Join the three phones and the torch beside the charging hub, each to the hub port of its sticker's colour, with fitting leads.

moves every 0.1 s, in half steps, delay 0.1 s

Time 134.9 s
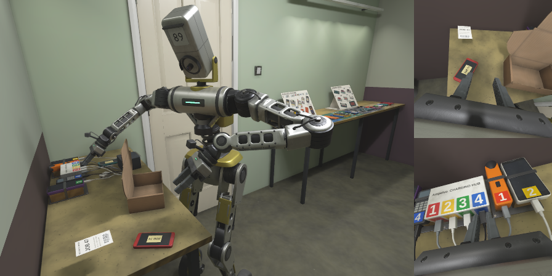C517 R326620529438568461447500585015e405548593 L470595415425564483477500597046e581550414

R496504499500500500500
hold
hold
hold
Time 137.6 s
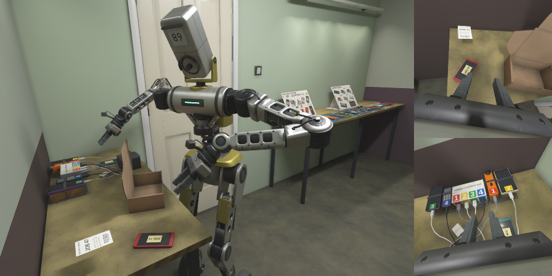C517 R347594542438568462447500585026e431523603 L469595414425564483477500597046e581550414

hold
hold
hold
hold
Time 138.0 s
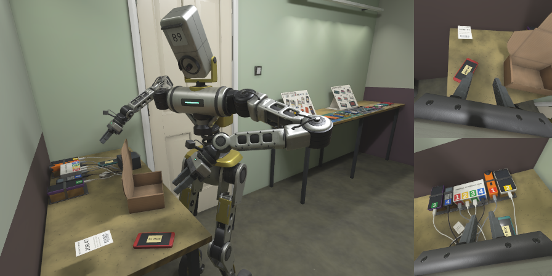C517 R349593543438568461447500585026e433520603 L469595414425564483477500597046e581550414

hold
hold
hold
hold
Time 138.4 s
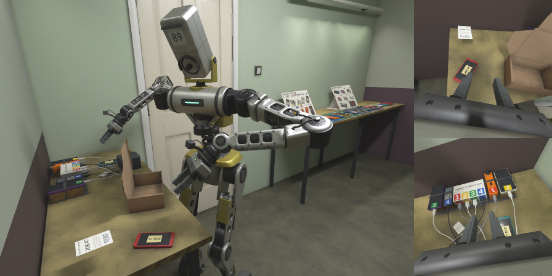C517 R349593543438568461447500585026e433520603 L469595414425564483477500597046e581550414

hold
hold
hold
hold
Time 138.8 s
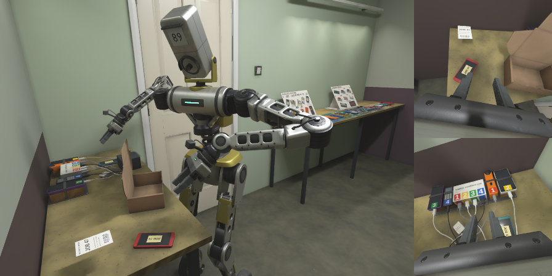C517 R349593543438568461447500585026e433520603 L469595414425564483477500597046e581550414

done
